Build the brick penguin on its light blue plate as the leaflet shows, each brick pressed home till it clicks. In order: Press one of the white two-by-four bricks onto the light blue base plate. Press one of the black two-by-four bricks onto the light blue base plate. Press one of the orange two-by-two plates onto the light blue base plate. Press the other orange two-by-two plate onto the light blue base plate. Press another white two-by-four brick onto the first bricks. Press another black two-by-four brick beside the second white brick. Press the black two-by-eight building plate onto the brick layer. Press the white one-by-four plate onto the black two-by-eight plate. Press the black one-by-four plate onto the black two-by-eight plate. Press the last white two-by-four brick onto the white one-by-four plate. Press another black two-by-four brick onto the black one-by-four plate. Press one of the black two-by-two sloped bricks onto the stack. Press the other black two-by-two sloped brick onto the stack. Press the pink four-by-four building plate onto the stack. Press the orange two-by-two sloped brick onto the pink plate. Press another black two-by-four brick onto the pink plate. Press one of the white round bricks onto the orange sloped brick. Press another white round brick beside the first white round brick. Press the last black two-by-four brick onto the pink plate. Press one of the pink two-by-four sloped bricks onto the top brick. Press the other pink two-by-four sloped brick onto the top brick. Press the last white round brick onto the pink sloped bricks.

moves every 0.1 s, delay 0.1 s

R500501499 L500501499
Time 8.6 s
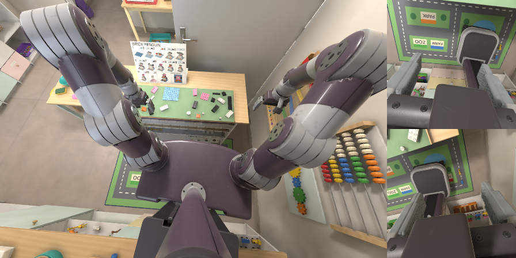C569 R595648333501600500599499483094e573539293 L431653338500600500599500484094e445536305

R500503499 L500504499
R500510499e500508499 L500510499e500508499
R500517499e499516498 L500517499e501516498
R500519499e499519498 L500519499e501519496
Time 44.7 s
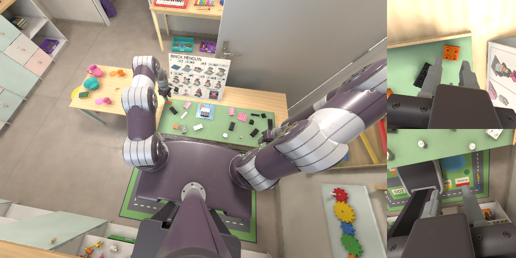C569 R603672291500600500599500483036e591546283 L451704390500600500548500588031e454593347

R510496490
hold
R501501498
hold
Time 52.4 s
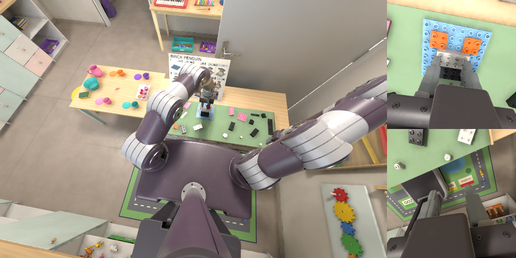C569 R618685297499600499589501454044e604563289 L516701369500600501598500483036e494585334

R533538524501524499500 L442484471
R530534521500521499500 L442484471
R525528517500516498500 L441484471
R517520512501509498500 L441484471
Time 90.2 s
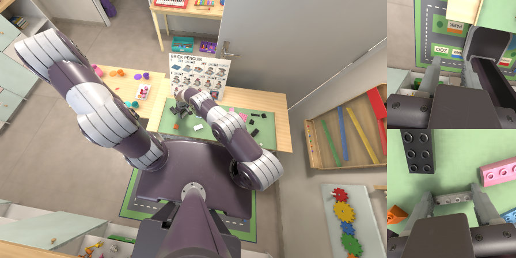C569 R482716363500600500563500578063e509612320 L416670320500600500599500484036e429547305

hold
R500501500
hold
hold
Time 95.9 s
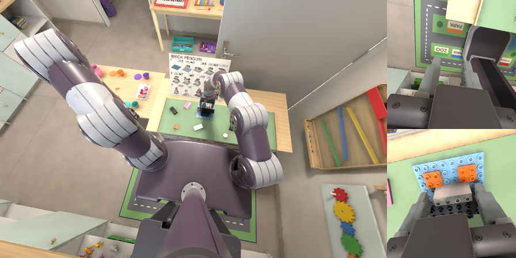C569 R525706374500600500598500481074e535596330 L416670320500600500599500484036e429547305

R501491499
R505482498
R525484495
R548492491500500500497e529479503 Le501499499
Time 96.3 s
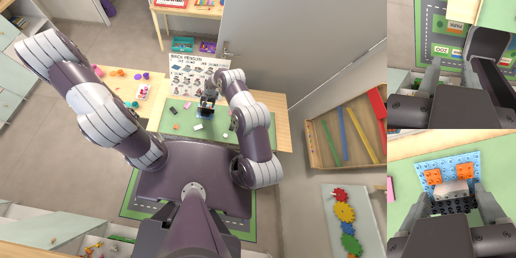C569 R532700373500600500598500481074e538590329 L416671320500600500599500484036e429547305

R562499489
R566502489
R566505489
R566505488
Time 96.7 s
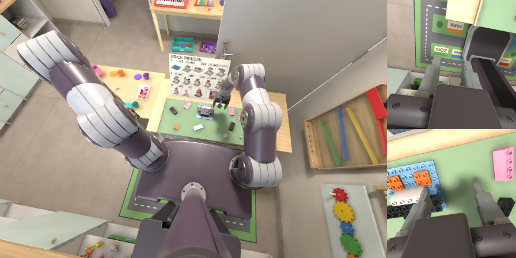C569 R558701369499600500598501481071e553586330 L416671320500600500599500484036e429548305

R566505488
R566504489500499499500
R567505489
R566505488
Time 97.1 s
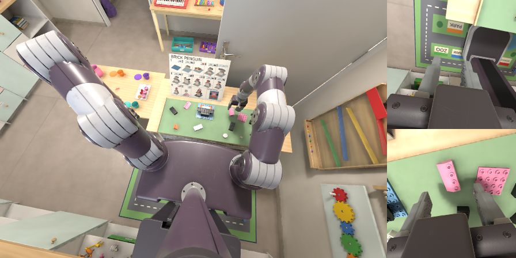C569 R582702365499600500598501482071e572588327 L416671320500600500599500484036e429547305

R566505489
R565505490
R559505490
R552504491
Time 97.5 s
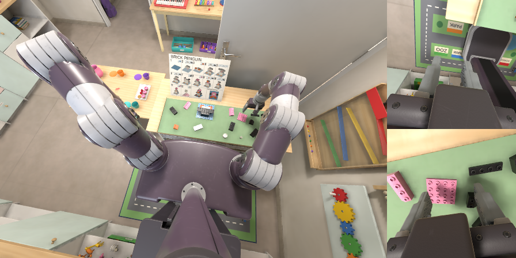C569 R610704360499600500598501482071e587593322 L416671320500600500599500484036e428547305

R538503493
R524502496
R511501498
R504501499
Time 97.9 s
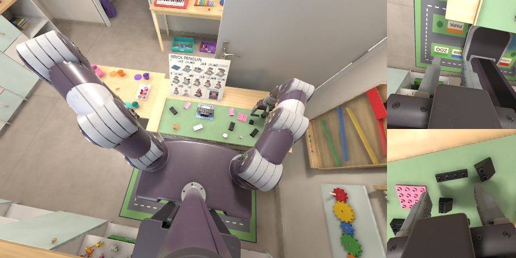C569 R619705358500600500598500482071e593596320 L416671320500600500599500484036e428547305

hold
hold
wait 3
R499501500
hold
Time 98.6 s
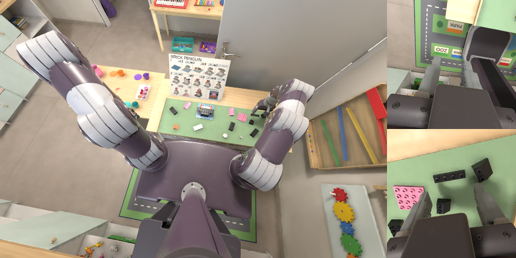C569 R619705358500600500598500482071e593596320 L416671320500600500599500484036e429547305

hold
R500500499
hold
R500506499
R499516500
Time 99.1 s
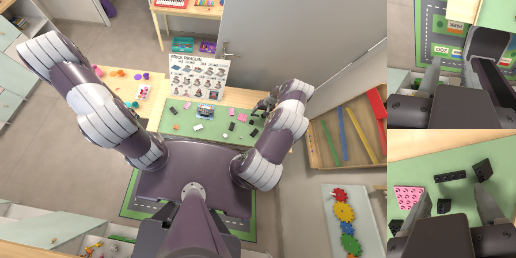C569 R619706358500600500598500482071e593597320 L416671320500600500599500484036e429547305

R498523500
R499526500
R499522500
R500514500
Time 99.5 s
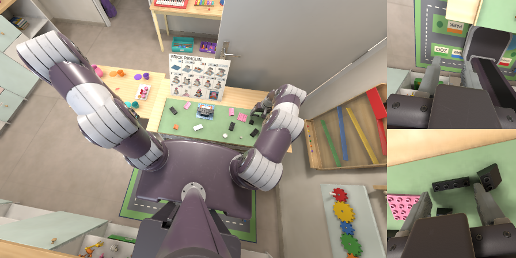C569 R619715358500600499598500482071e593606320 L416671320500600500599500484036e429547305

R500507500
hold
hold
hold
R500501499500499500493
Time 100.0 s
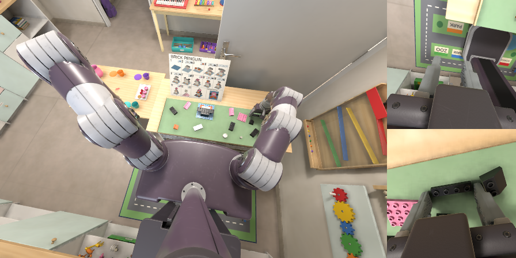C569 R619717359500600500598500482071e593608320 L416671320500600500599500484036e429547305

hold
hold
hold
R500500499501500500460
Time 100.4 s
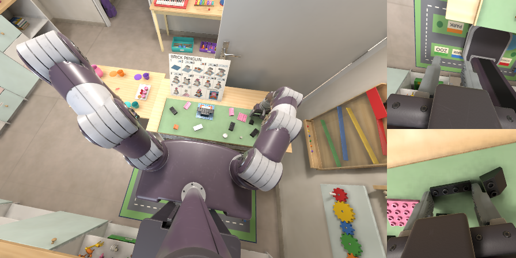C569 R619717359500600500598500483064e593608320 L416671320500600500599500484036e429547305

R500500499501500500460
R500500499500500500490
R499501499500500500490
R499501499500500500490
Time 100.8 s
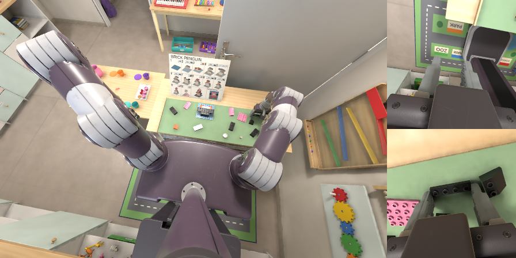C569 R619717359500600500598500483063e593608320 L416671320500600500599500484036e429547305

hold
R500500499
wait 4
R498490499
R492480499
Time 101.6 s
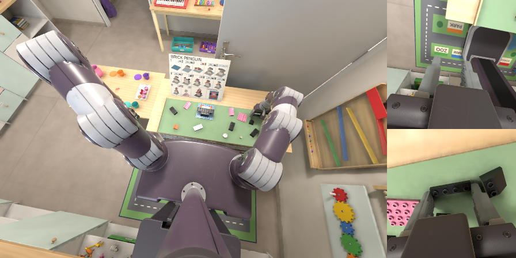C569 R618717359500600500598500483063e593606320 L416671320500600500599500484036e429547305

R474474499
R455475498
R441482497499501501500
R434490497499501501500
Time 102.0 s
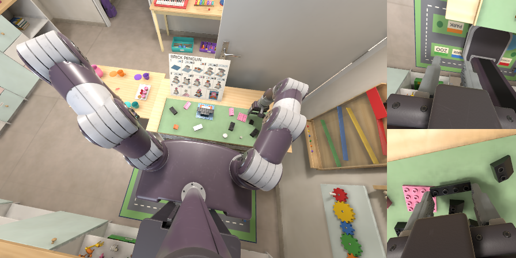C569 R606706359501600501598499482063e584591323 L416671320500600500599500484036e428547305

R432495497
R432496497
R432496497
R432496497
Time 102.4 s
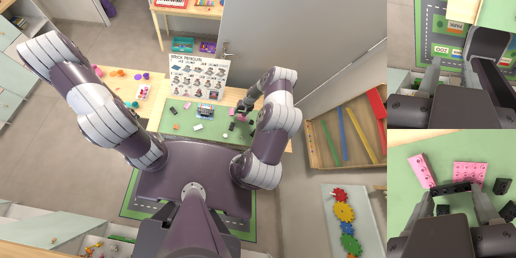C569 R575704358501600500598499482063e567585326 L416671320500600500599500484036e429548305

R432496498
R432497497500501501500
R432497497
R434497497
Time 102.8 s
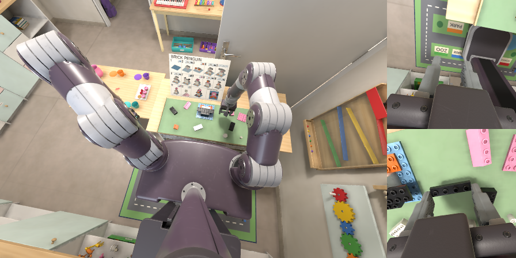C569 R550702357501600500598499481063e548582327 L416671320500600500599500484036e429547305

R438498498
R446499499
R461501499
R476503498
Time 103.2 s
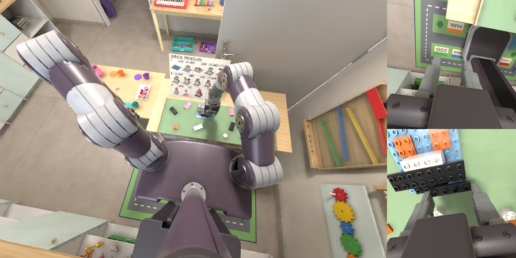C569 R526701357501600500598499481063e533583325 L416671320500600500599500484036e429547305

R488503499
hold
hold
hold
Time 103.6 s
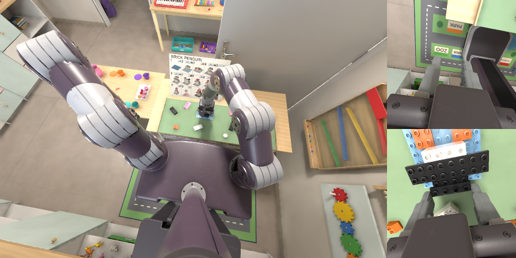C569 R521701357500600500598500481063e531583325 L416671320500600500599500484036e429547305

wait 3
R502500498
hold
R501501499
hold
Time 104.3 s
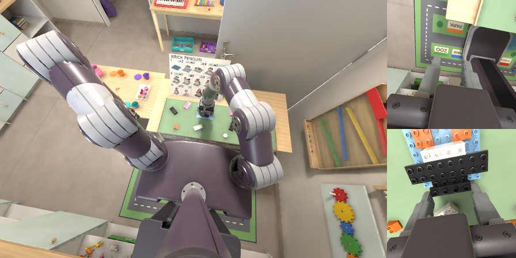C569 R522701357500600500598500481063e531583325 L416671320500600500599500484036e429547305

hold
R501505500
R501509501
R502511500500501500500
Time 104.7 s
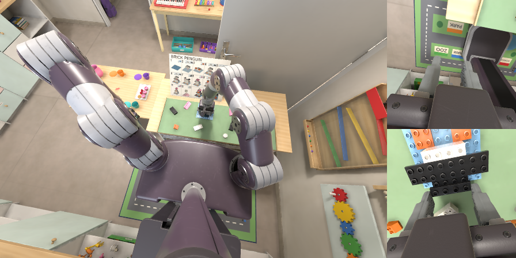C569 R522703357500600500598500481063e531585325 L416671320500600500599500484036e429547305

R502509500
R502506500
R501504501
R500504501
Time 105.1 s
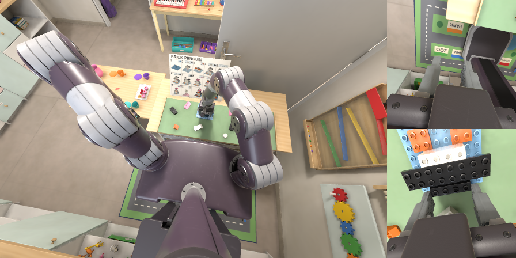C569 R522705358500600500598500480063e531587326 L416671320500600500599500484036e429548306

R499504501
R499503500
R499504500
R500505498
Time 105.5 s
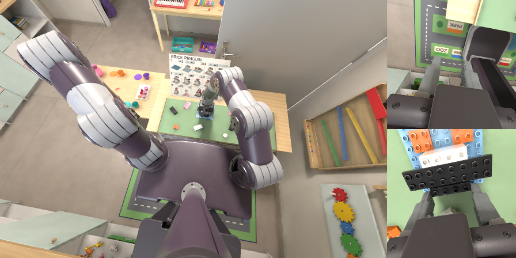C569 R522705358500600500598500480063e531587326 L416671320500600500599500484036e429548306

R501508497
R501512497499500500500
R502512496
R502512496498500499500
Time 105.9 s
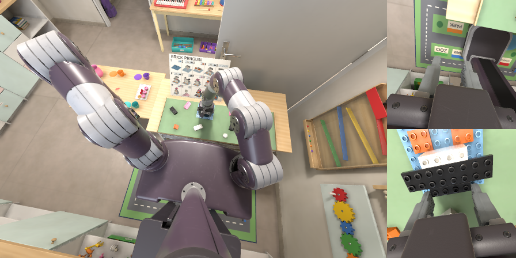C569 R522706359501600500598500480064e531589327 L416671320500600500599500484036e429548306

R502511496498500498500
R501510496499500501500
R501509496499500504500
R502508496499500502500
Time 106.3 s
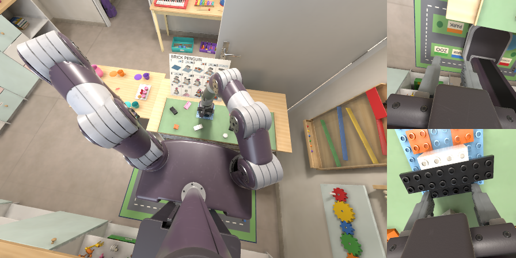C569 R522707358500600500598500480063e531589327 L416671320500600500599500484036e429548306

R502507497499500499500
R501503498
R501499499
R501498499500500499500
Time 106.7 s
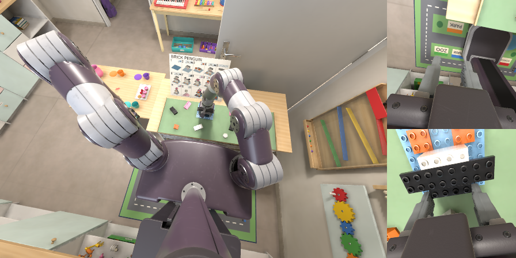C569 R522707358499600500598501481063e531589326 L416671320500600500599500484036e429547305

hold
hold
hold
hold
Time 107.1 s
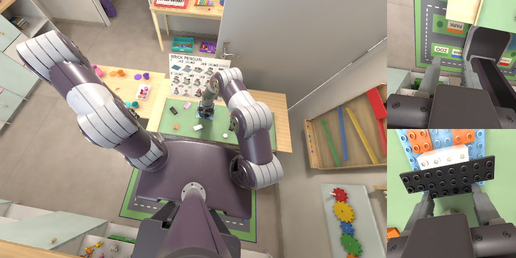C569 R522706358500600500598500480063e531588326 L416671320500600500599500484036e429547305

hold
R501500499500500500511
hold
hold
hold
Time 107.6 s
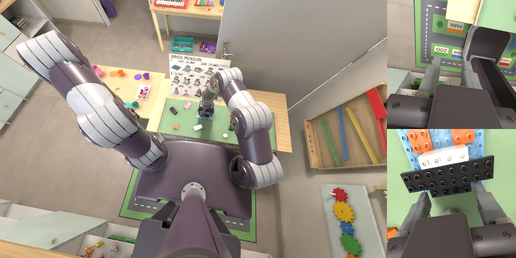C569 R522706358500600500598500481074e531588326 L416671320500600500599500484036e429547305

R500500499
R500494498500499500500
R499488495500496500500
R493490485501487500500
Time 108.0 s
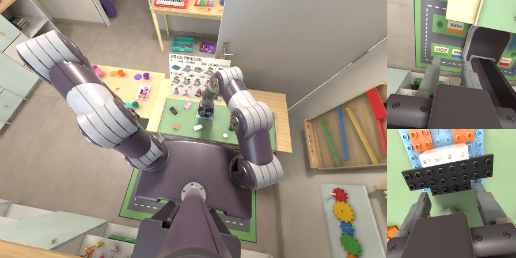C569 R522704357500600500599500483074e530586325 L416671320500600500599500484036e429547305

R486497473500478500508
R482503466500473500500
R482505464500472500500
R484505468500475500500
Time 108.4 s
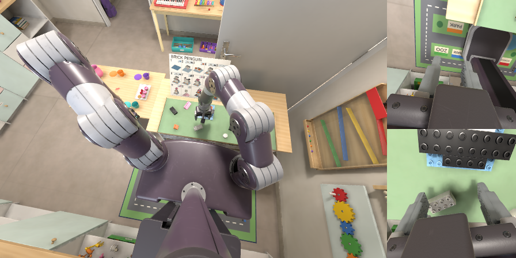C569 R514704343501600501597499523082e524582321 L416671320500600500599500484036e429547305

R487505472499479500500
R490504479499487501500
R493503485
R497502492500499500500
